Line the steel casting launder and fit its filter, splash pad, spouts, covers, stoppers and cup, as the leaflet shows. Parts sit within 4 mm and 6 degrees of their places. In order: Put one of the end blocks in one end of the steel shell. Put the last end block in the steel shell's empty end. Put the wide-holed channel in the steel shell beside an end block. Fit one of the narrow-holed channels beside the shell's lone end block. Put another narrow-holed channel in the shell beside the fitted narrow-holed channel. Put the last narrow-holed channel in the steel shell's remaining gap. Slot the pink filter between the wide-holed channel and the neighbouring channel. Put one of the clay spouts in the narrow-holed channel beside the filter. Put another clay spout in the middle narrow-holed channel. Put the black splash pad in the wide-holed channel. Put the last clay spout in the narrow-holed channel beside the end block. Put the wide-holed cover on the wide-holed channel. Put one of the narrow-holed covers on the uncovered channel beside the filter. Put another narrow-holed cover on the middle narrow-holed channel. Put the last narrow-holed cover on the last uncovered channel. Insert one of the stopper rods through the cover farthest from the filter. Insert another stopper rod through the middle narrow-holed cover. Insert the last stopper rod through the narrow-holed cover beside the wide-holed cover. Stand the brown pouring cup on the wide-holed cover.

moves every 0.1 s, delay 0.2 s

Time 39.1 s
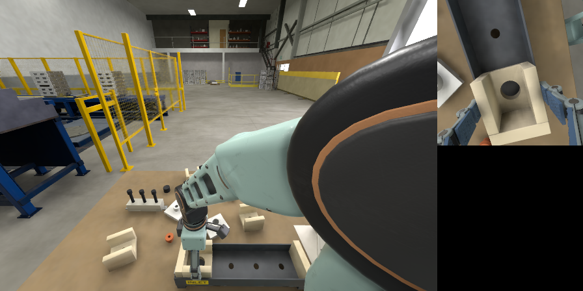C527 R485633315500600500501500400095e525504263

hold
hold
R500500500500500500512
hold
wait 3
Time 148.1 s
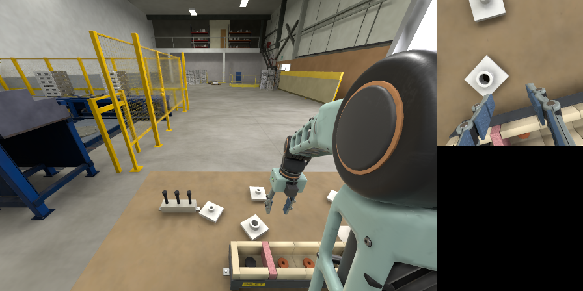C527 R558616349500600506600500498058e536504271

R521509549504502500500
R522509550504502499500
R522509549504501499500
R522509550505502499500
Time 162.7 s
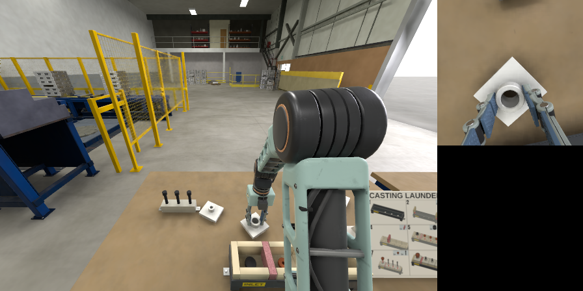C527 R541642355500600500600500504045e533511292

R496468489500482500500
R495471484499482500500
R494474480499482500500
R492479476500482500500
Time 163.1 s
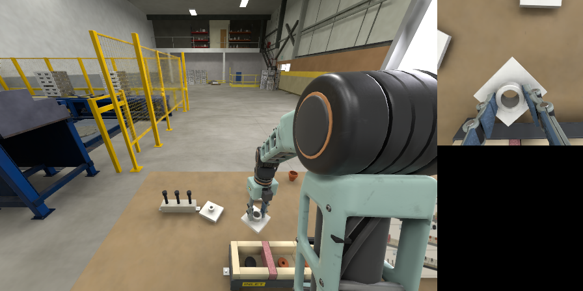C527 R540628352500600500596500529045e534506280

R490483473500482500500
R490487470499482500500
R490492469499482500500
R490495469499482500500
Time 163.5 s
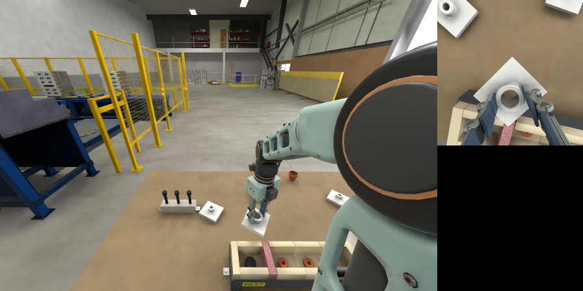C527 R537618342500600501584499554045e536503265

R490496469499482500500
R490498469499482500500
R490500469499483500500
R491502472499487500500e509502476
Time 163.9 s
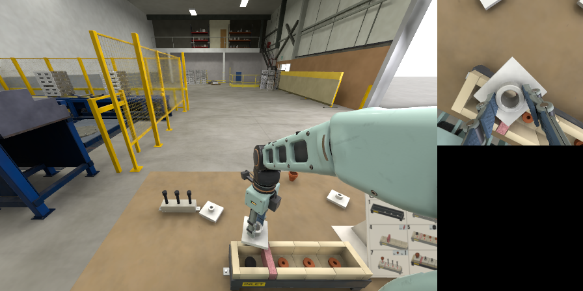C527 R533616328501600500567500575045e538503251

R492504477499491500500
R495507485499495501500
R497508492
R499505497500500500500
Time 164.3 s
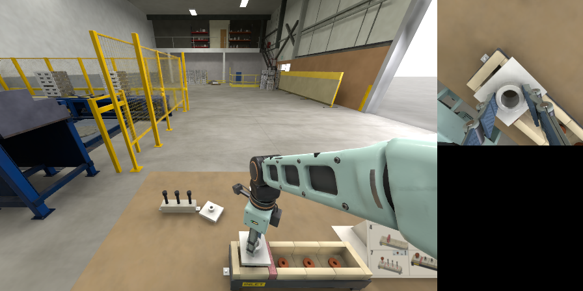C527 R530616317501600500551500586045e541504240

hold
R500500501500500500500
R500500501
hold
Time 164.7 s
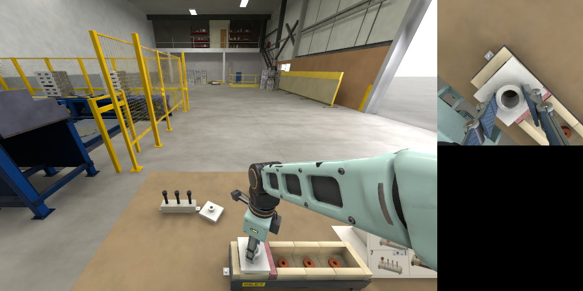C527 R529619314501600500549500587045e541504239

hold
R500501500
R501503501
R501504501
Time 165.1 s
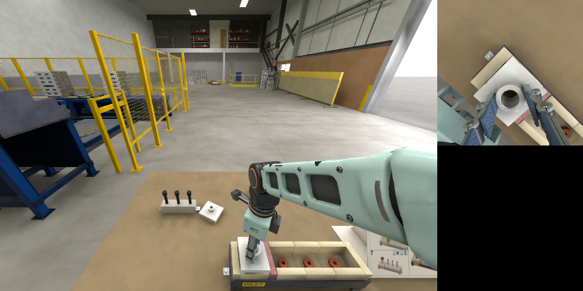C527 R529619314501600499549500587045e541504240

R501504501
R500503501
R500503500
R500504500
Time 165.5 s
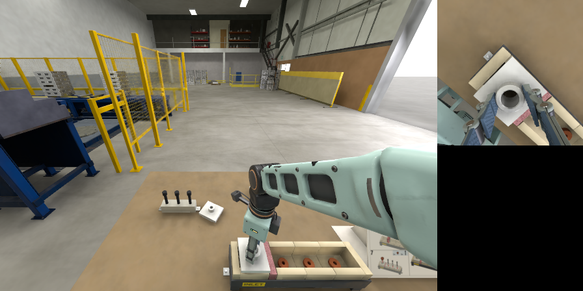C527 R529621314501600499549500587045e541504241

R500504500
R500504500
R500504500
hold
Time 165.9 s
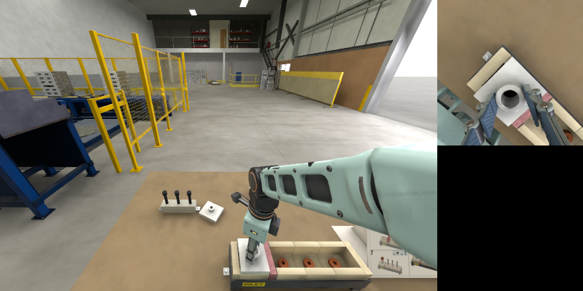C527 R529622315501600499549500587045e540503243

hold
R500500500
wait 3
R500500500500500500513
hold
hold
